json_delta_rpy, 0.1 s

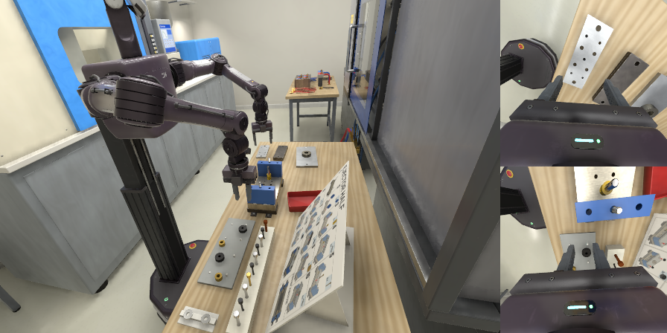R 441 -167 117, 0 0 -100, 100 -6 0, 34. L 434 401 79, 0 0 -100, 95 30 0, 80. Base. Camera 644 -829 624, -21 85 -49, 98 18 -10

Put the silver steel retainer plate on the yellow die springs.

{"right": {"position": {"x": -3.2, "y": -5.7, "z": -7.1}, "grip": 0.32}, "left": {"position": {"x": -2.8, "y": 7.5, "z": -4.0}, "rotation": {"roll": -0.1, "pitch": 0.1, "yaw": -5.4}}}
